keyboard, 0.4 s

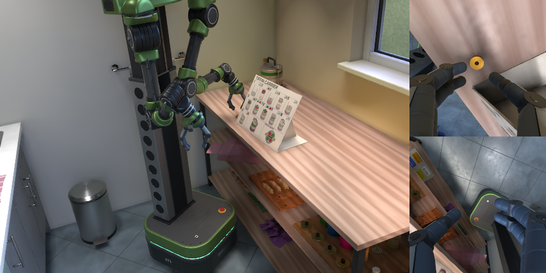R -106 751 1399, -1 100 0, -100 -1 3, 48, tips 0 -33 146, 12 32 146, -12 32 147. L 111 909 2130, 0 100 0, 98 0 -18, 32, tips 0 25 145, 12 -24 147, -12 -24 146. Base. Camera 1762, -4 45 89, 100 9 0

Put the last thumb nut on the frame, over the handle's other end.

L> f44 s1 q1 z3
